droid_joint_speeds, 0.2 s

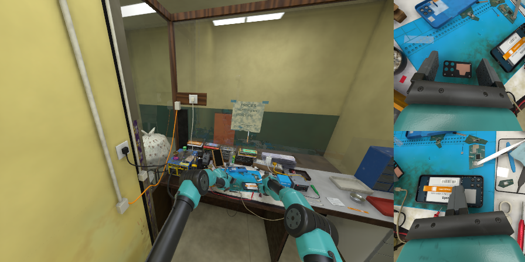R joints -6 79 40 29 16 121, 947 -63 34, 70 43 -57, 53 -85 1, 0. L joints 0 72 64 -55 -9 -156, 945 156 33, 75 -34 -57, -42 -91 0, 80. Camera 54 39 780, 84 39 -37, 42 -91 0

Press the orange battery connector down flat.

[-0.03, -0.10, 0.08, -0.09, 0.00, 0.11, 1.00, 0.00, 0.01, 0.00, 0.01, 0.00, -0.01, 0.15]
